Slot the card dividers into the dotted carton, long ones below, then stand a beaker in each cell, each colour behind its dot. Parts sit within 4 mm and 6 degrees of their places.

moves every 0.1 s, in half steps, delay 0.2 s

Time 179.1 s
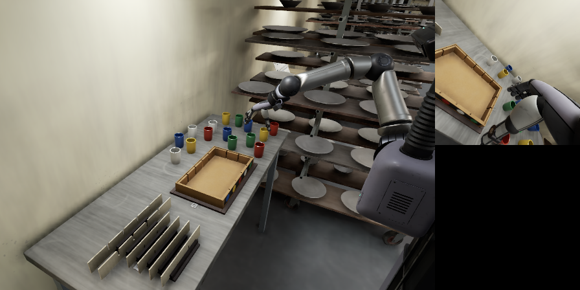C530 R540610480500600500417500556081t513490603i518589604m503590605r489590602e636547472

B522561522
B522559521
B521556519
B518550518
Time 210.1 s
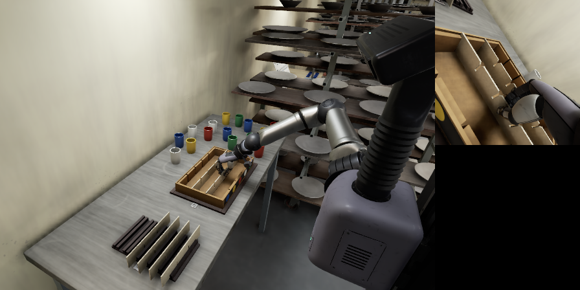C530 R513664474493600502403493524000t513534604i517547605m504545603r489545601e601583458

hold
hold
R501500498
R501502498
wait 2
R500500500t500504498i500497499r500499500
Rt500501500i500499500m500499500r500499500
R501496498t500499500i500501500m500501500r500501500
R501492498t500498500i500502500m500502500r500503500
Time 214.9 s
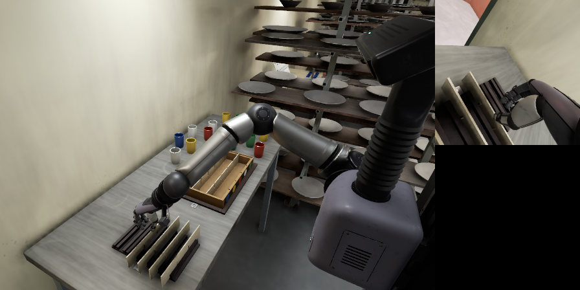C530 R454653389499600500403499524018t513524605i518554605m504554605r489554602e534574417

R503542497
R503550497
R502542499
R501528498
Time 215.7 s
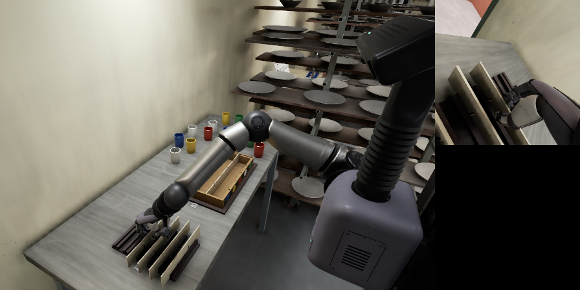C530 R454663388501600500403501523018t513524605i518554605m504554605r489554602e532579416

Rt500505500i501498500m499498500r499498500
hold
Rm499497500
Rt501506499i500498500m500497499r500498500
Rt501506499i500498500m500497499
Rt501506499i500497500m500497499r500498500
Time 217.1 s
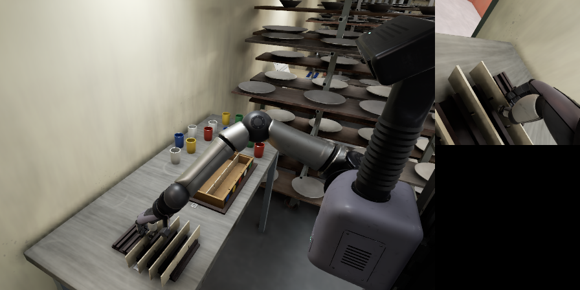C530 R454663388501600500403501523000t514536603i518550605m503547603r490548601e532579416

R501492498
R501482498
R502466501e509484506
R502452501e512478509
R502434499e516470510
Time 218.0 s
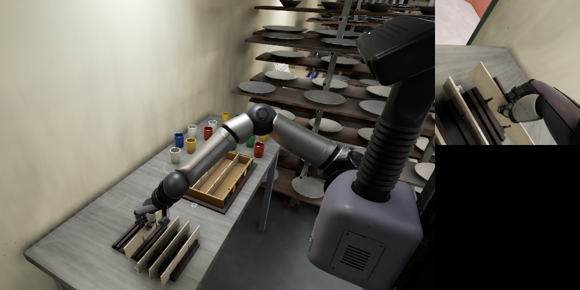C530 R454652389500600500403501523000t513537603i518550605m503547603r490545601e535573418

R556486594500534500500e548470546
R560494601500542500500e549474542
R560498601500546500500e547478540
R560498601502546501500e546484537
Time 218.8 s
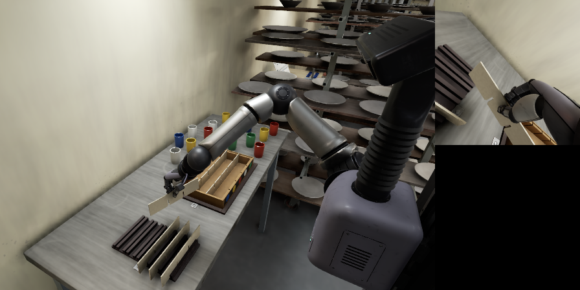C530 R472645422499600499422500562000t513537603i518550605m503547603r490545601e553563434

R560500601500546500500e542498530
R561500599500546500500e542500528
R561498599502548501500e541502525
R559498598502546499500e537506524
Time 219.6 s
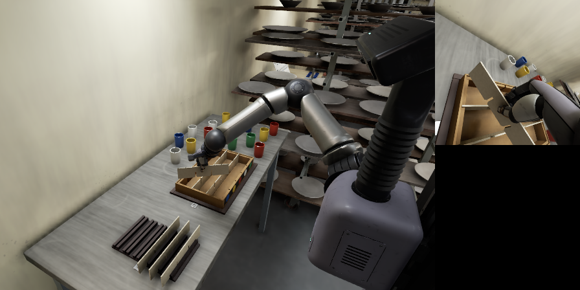C530 R493645460500600499469501595000t513537603i518550605m503547603r490545601e568564444

R561498599501546498500e525518521
R561498599501546498500e522518518
R559498598500546500500e516520517
R559504598502540501500e514522516
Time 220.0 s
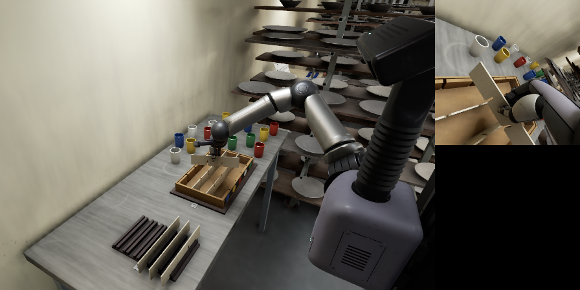C530 R503645476499600499494501600000t513537603i518550605m503547603r490545601e572565447

R554510591502532501500e512524516
R542518569e509524515
R526522542500508500500
R512516518
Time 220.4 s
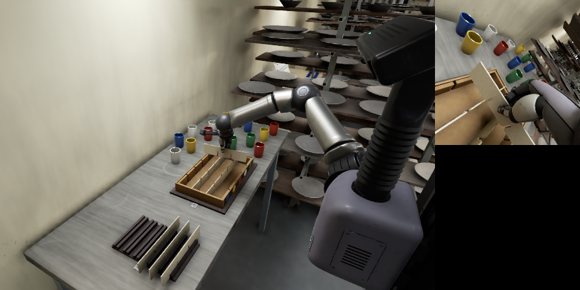C530 R513646494499600499519501598000t513537603i518550605m503547603r490545601e574569450

hold
hold
hold
hold
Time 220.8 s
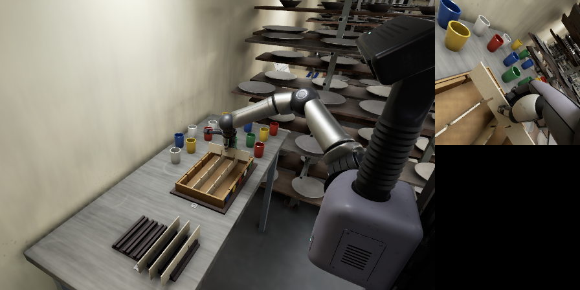C530 R516649500499600499523501597000t513537603i518550605m503547603r490545601e575572452

hold
R499498496
hold
R499498496
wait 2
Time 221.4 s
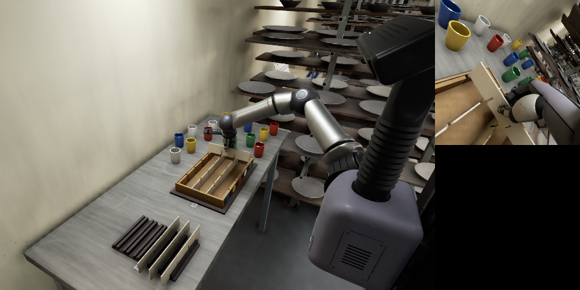C530 R516649500499600499523501597000t513537603i518550605m503547603r490545601e575572452

R496506493513502497500
R492516490522504495500
R492520490522504495500
R495516495
R501510498
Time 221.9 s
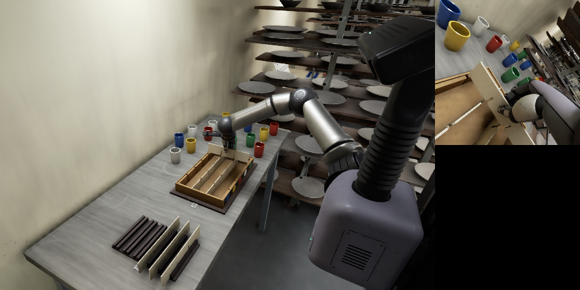C530 R515651499501600507524493597000t513537603i518550605m503547603r490545601e571572450

hold
hold
hold
hold
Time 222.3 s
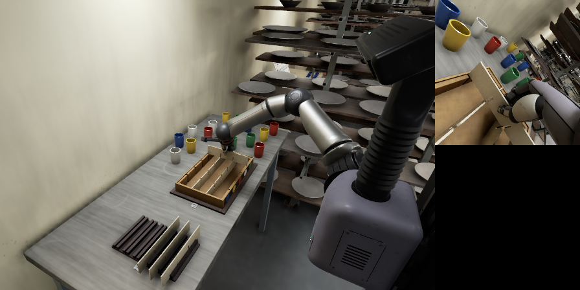C530 R515653499501599510525490596000t513537603i518550605m503547603r490545601e570572450

R501500496
R501502498
R501506498
hold
hold
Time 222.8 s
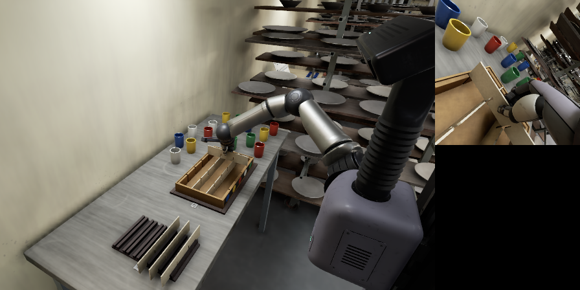C530 R515654499501599510525490596000t513537603i518550605m503547603r490545601e570572450

hold
R501506496
R499514496501500498500
R499520498
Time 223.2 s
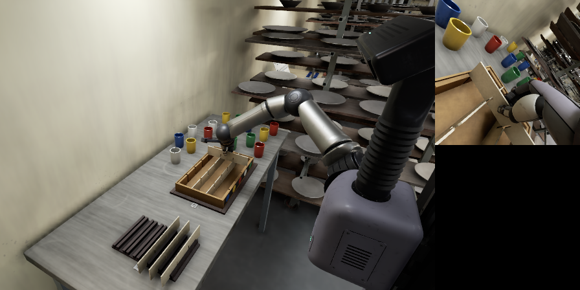C530 R515654499501599510525490596000t513537603i518550605m503547603r490545601e569573450

R501522498
R501522498
R501518498
R501516498
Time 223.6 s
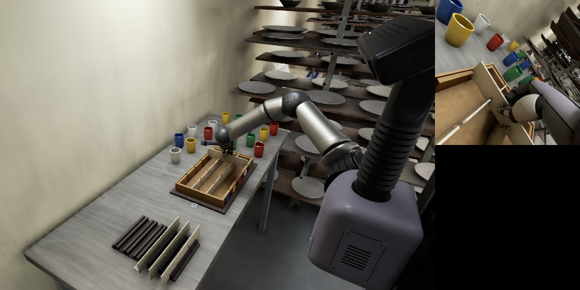C530 R515658499502599511525489596000t513537603i518550605m503547603r490545601e568574450

R501516498
R502518499
R502518499
R501516498
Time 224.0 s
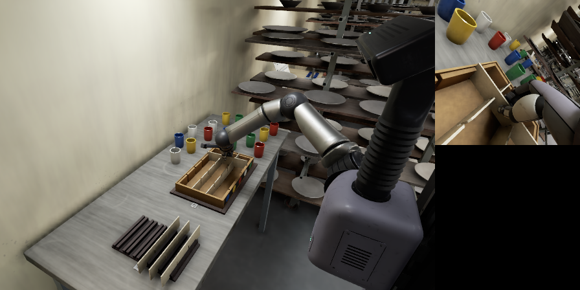C530 R515662499502599511525489596000t513537603i518550605m503547603r490545601e566576450

R501514498
hold
hold
hold
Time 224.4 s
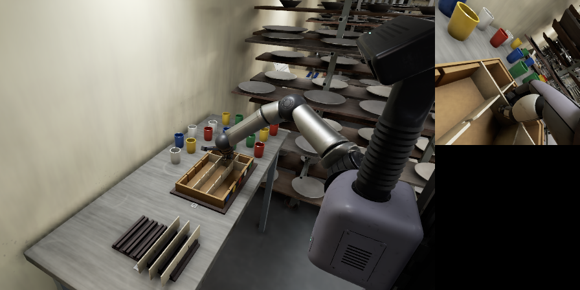C530 R515664499502599510525489596000t513537603i518550605m503548603r490546602e565577450

Rt500505498i500497499m500498499r500499499
R499498498t500502500i500499500m500499500r500499500
R499496498t500499500i500501500m500501500r500501500
R499490498t500498500i500502500m500502500r500503500e507502504
R501480498t500497500i500503500m500504500r500504500
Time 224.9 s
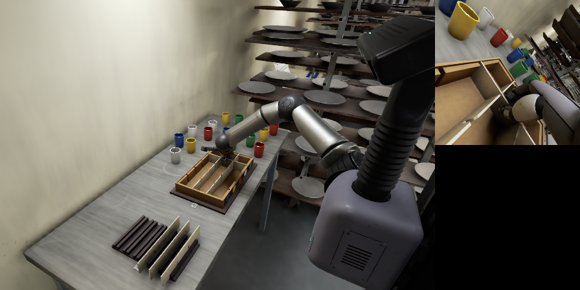C530 R515664499502599510525489596000t513537604i518550606m503548603r490545601e565577450

R501468498t500496500i500504500m500505500r500505500
R501446496t500491500m500505501r500506501
R498428491500498500500t500491501i500501500m500502502r500505501
R487424470500490500500
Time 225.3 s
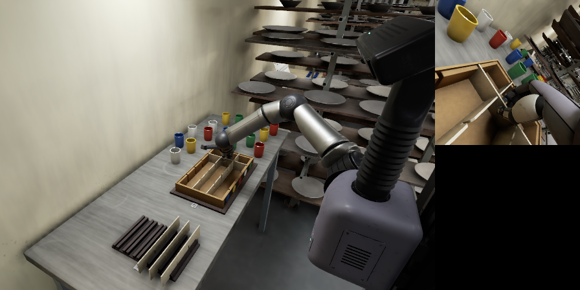C530 R515661499502599510525489596006t513534604i518553606m503551603r490549601e567577450

R476432444500480500500m500500501r500502500
R464452418499468498500e514462487
R455474403499460498500t500499500e506470487
R452490394497456497500e495478486
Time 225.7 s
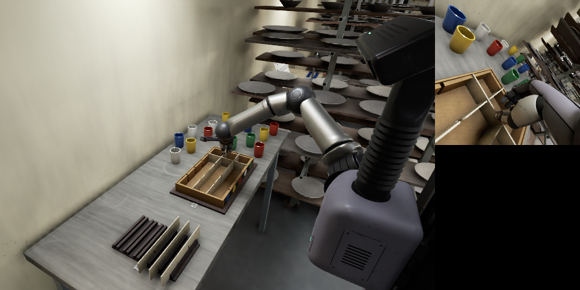C530 R513649495501599510519490598016t513526605i518554606m503554605r490554602e571569449

R448498391496456499500e488480482
R449498389496456499500e482482481
R449498389497456497500e478484480
R451498390497456497500e475486479
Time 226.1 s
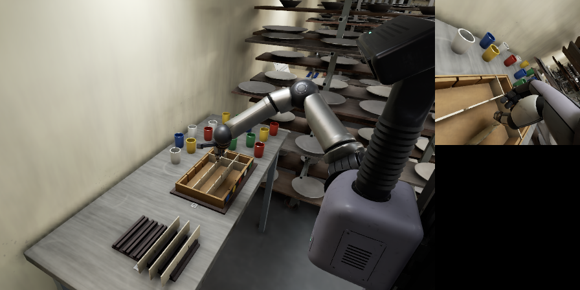C530 R503646474500600509490491599017t513525605i518554606m503554605r490555602e569563445

R451500390497456497500e473488478
R449500389496454499500e471492478
R449500389496454499500e469494477
R448498391496454499500e465494474
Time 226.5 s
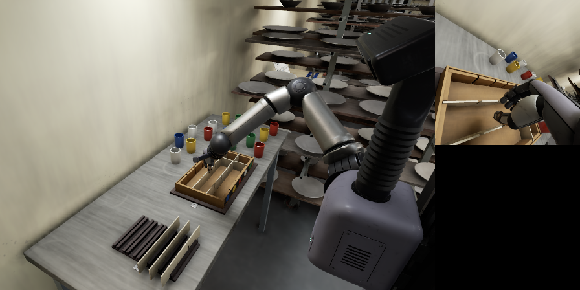C530 R496646457500600508466493594017t513525605i518554606m503554605r490555602e566561442

R450498392497456497500e464496474
R450498392497456497500e462498471
R451500390496456499500e460502471
R449498389496456499500e459504468
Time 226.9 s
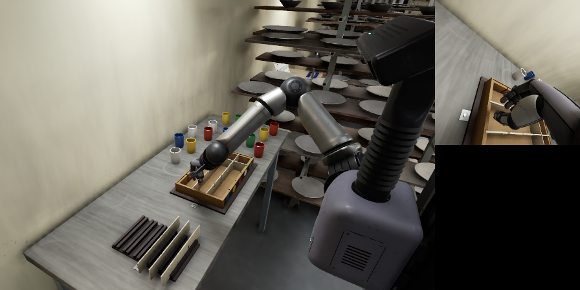C530 R486646435499600505438495579017t513525605i518554606m503554605r490555602e558560436

R449498389496456499500e459506468
R449500389496456499500e457510466
R448500391496456499500e458512464
R450500392496454499500e458514464
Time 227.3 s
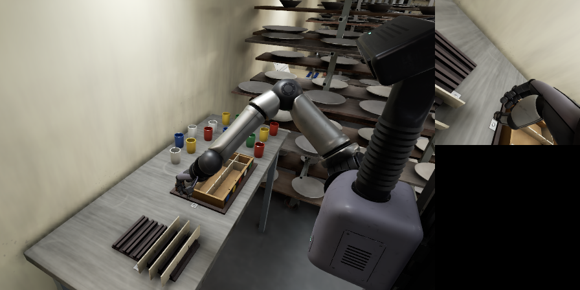C530 R477646415499600503419498559017t513525605i518554606m503554605r490555602e550561430

R450500392496456499500e456518461
R453510396498460499500e453524459
R457522406498468499500e453532459
R469532432498480499500
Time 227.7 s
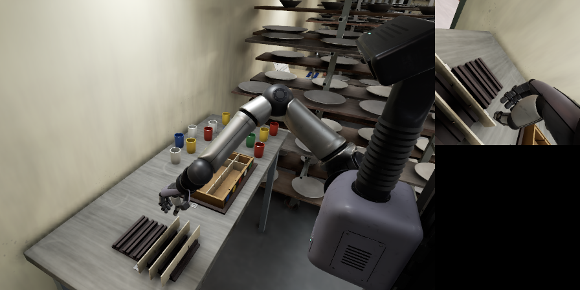C530 R469647398500600501407500537017t513525605i518554606m503554605r490555602e544563424

R484534460
R494522484
hold
hold
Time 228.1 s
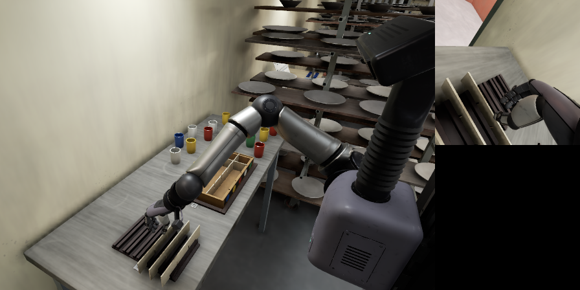C530 R463652384501600500403501523017t513525605i518554606m503554605r490555602e537568418

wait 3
R502500501
hold
R502500501
hold
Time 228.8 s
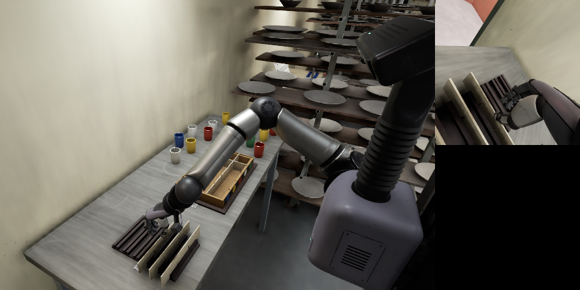C530 R463653384500600500403500523017t513525605i518554606m503554605r490555602e537569417

hold
R502510501
R502524501
R500542500
R501548498
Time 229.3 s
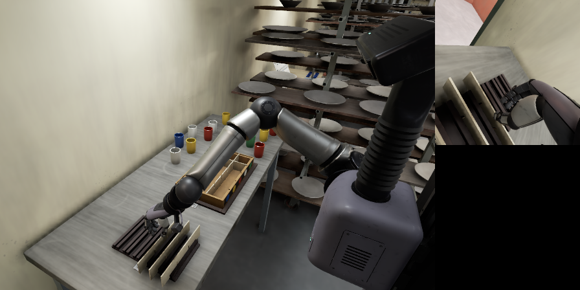C530 R463654384500600500403500523017t513525605i518554606m503554605r490555602e536570418

R501542498
R501528498
hold
hold
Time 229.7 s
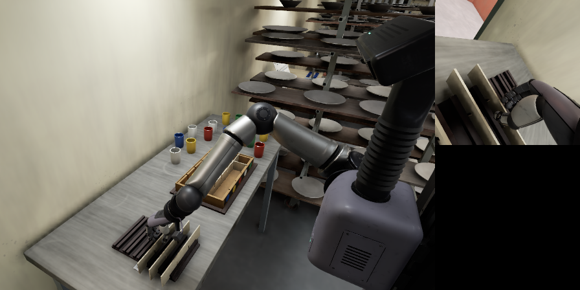C530 R463662384501600500403501523017t513525605i518554606m503554605r490555602e534574416

hold
Rt499503500i500498500m500498500r499498500
Rt500504500i500497500m500497499
Rt500505500m500497499
Rt501505499i500496499m500497498r500498500
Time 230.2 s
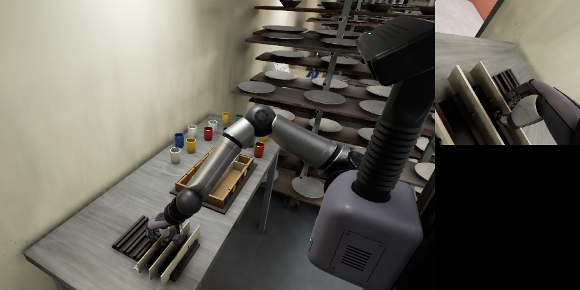C530 R463663384500600500403500523015t513526605i518554606m503553605r489554602e534574416

Rt501506499i500496499m500497499
Rt501506499m500497499
Rt501505499i500497499r500498500
Rt501505499i500497499m500498500
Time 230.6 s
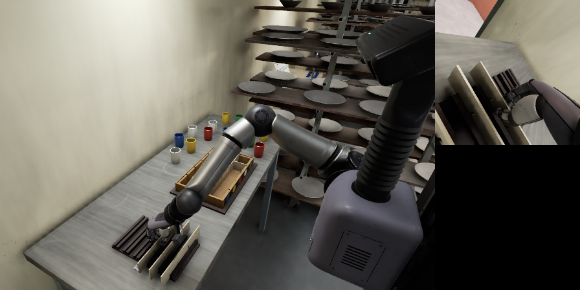C530 R463663384500600500403500523003t514533604i518549605m503549604r489552602e534574416

Rt500507498m500498499r500498500
Ri500496499m500497499r500498500
Rt499507497
Rt499508497r501498500
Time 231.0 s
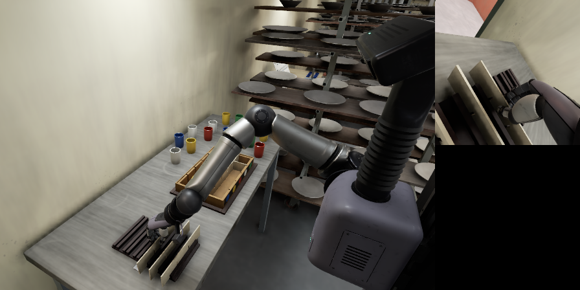C530 R463663384500600500403500523000t514535604i518549605m503547603r489550602e534574416

Rm501498499r501497499
Ri499497499
R502492501
R502482501
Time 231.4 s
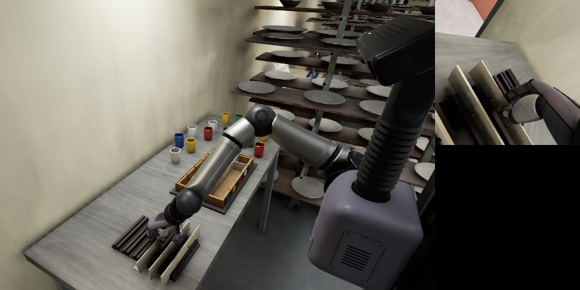C530 R463663384500600500403500523000t514536603i518549605m504546603r490547602e534574416

R501466498
R501452498502498501500
R501436498e520468510
R503426503500500500500
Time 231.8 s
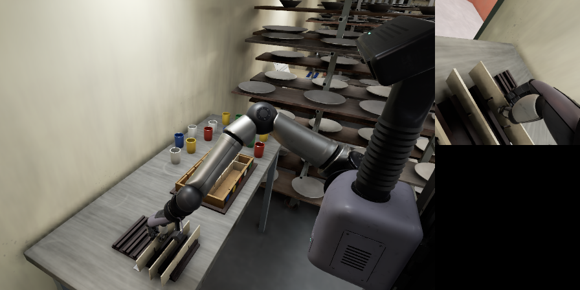C530 R463659384500600500403500523000t514536603i518549605m504547603r490546601e535573417

R514434524500504500500
R524450548500510500500
R535470571500522500500
R541486586500536500500
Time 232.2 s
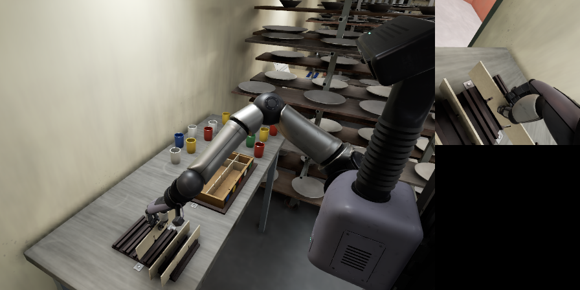C530 R465647388500600500403500525000t514536603i518549605m504547603r490546601e541565420

R544496592500544500500e538486537
R544498592500546500500e536490536
R544498592500546500500e534492534
R544498592500546500500e533492530
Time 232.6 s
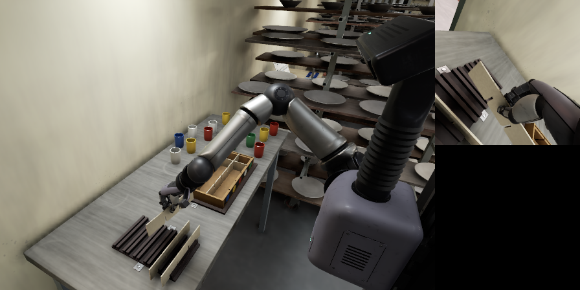C530 R471645402500600500410500544000t513536603i518549605m504547603r490546601e546562425

R544498590500546500500e534494528
R544500590501546498500e533496525
R544498590501546498500e533498525
R544498590501546498500e531498525
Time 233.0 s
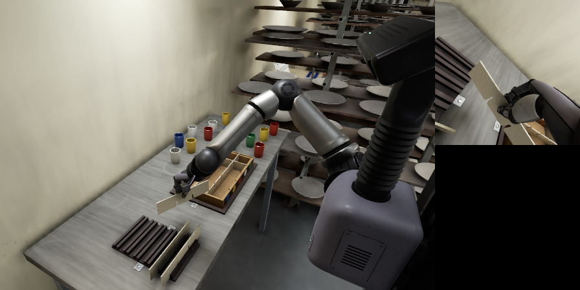C530 R478645419500600499427500568000t513536603i518549605m504547603r490546601e552560431

R544498590502546501500e531500525
R544498592502546501500
R544498590502546501500
R544498590500544500500
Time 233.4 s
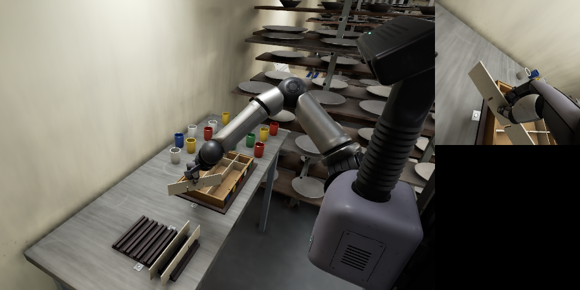C530 R487645439500600500452500588000t513536603i518549605m504547603r490546601e560560437

R544498590501544498500
R542498592501546498500e523512523
R542498590500546500500e521516522
R544500590500546500500e519516522
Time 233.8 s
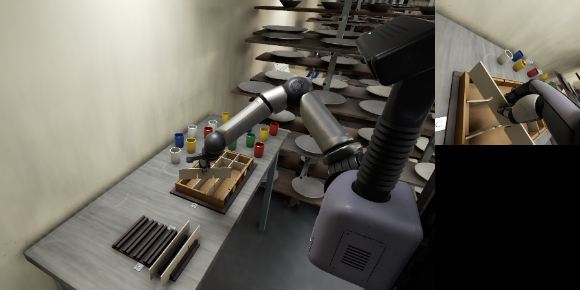C530 R495645456500600499479501598000t513536603i518549605m504547603r490546601e564561441

R544498590502546501500e516516519
R544498590502544499500
R544504590501540498500
R541512586500532500500
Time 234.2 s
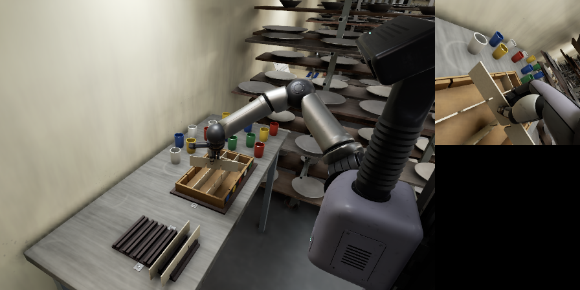C530 R502645473500600499507501600000t513536603i518549605m504547603r490546601e567564445

R532520565500522500500
R520524541
R510516517
hold
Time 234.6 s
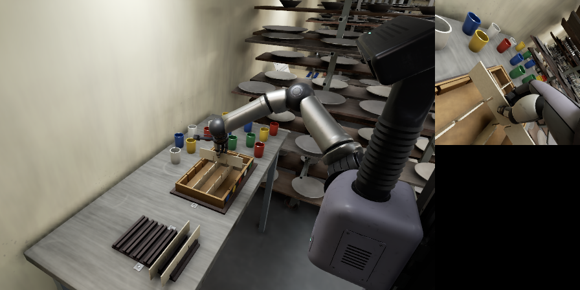C530 R508648485500600499523501597000t513536603i518549605m504547603r490546601e568567447

R501500498
hold
hold
hold
hold
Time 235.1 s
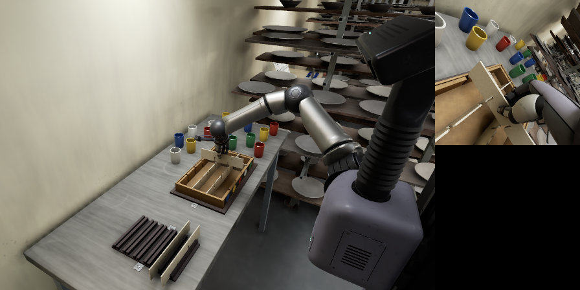C530 R508650486500600499523501597000t513536603i518549605m504547603r490546601e568568447

hold
R499496496
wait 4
R500508494513502499500e488504497
R499516489521504497500
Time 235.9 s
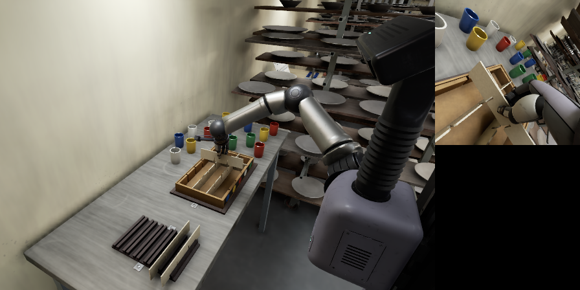C530 R508649486500600499523501597000t513536603i518549605m504547603r490546601e568568447

R499520489519504497500
R500516494
R503510497502502499500
R502504499
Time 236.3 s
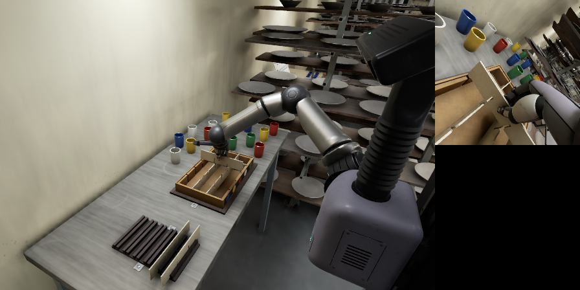C530 R508652485501600509525491596000t513536603i518549605m504547603r490546601e564569446

hold
hold
R501498496502500501500
R501498496503500503500
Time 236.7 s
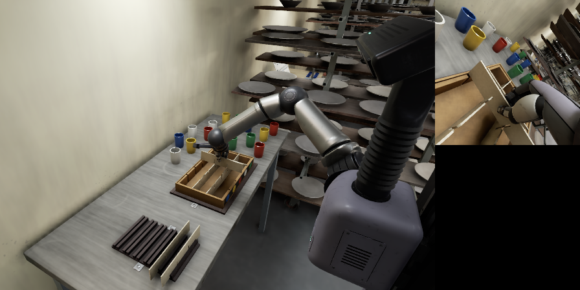C530 R508653485502600509525491596000t513536603i518549605m504547603r490546601e563569446

R503498497
R503498497
R503500497500500500500
R501502496499500498500
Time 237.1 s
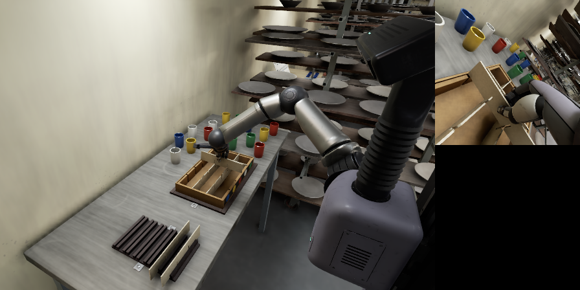C530 R508653485500599511526490596000t513536603i518549605m504547603r490546601e564569446

hold
R499500498499500498500
hold
hold
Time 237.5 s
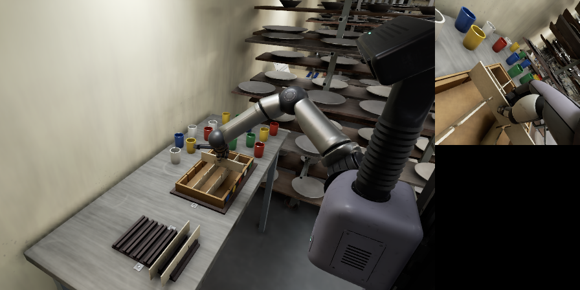C530 R508654485501600510525490596000t513536603i518549605m504547603r490546601e563569446

hold
R501498498501500502500
R501500498
R501500498500500500500
R499502498
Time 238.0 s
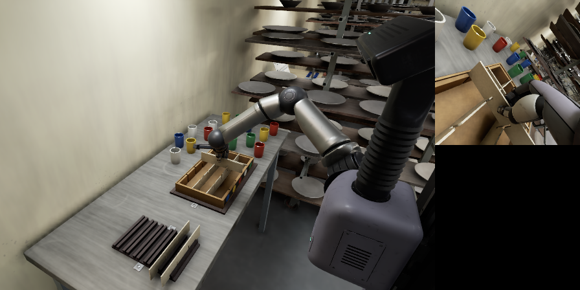C530 R508654485501600510525490596000t513536603i518549605m504547603r490546601e563569446

R499500498499500498500
hold
R501498498
hold
